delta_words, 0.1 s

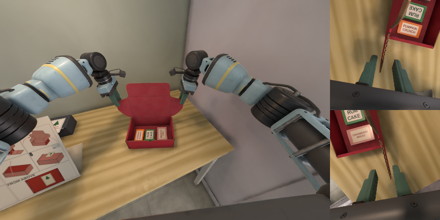R 89 360 467, -19 98 0, -3 -1 100, 30. L -247 363 455, 18 98 1, 4 0 -100, 30. Base. Camera 574, 0 68 73, 100 0 0

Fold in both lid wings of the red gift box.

R left 1 down 7 near 1 L right 1 down 6 tipaway 0 B500500500
